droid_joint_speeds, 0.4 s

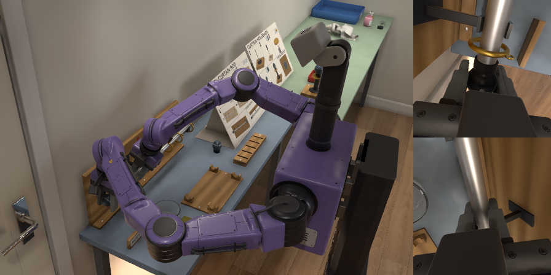R joints 111 0 64 71 -61 -79 6, 602 48 146, 38 -3 -92, 92 -8 39, 21. L joints 84 38 103 78 -63 -113 -18, 615 211 137, 12 -1 -99, -99 8 -12, 39. Torso joints 705. Base. Camera -23 1049 1073, 30 -78 -55, -92 -38 4

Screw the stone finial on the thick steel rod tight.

[0.00, 0.00, 0.00, 0.01, 0.00, 0.01, 0.00, 1.00, -0.16, 0.23, 0.11, 0.43, -0.51, 0.42, -0.01, 1.00, 0.002, 0.000, 0.000, 0.000]
